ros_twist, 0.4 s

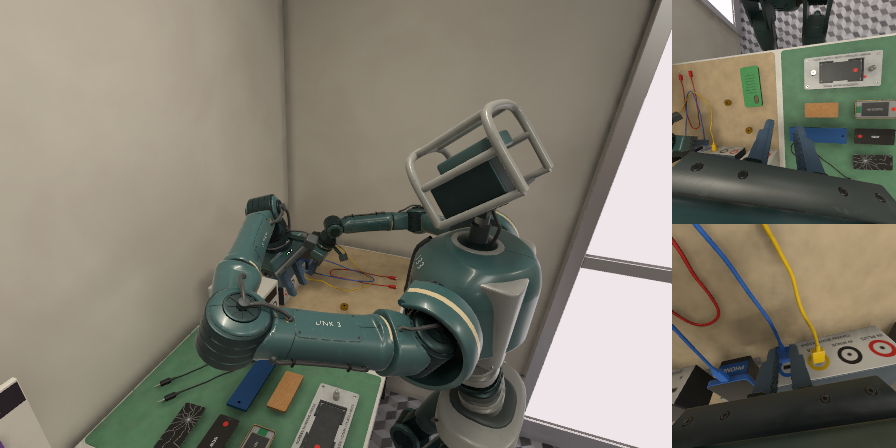R 595 -201 57, 36 10 -93, -24 97 1, 16. L 374 159 287, -18 -25 -95, 2 97 -26, 28. Base. Camera -66 693 775, 48 -76 -43, -84 -54 3

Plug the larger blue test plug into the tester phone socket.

right_twist: {linear: {x: 0.027, y: 0.007, z: 0.001}, angular: {x: -0.01, y: -0.01, z: 0.00}}
right_gripper: {position: 0.000}
left_twist: {linear: {x: 0.000, y: 0.000, z: 0.000}, angular: {x: 0.00, y: 0.00, z: 0.00}}
left_gripper: {position: 0.028}
cmd_vel: {linear: {x: 0.000, y: 0.000}, angular: {z: 0.000}}
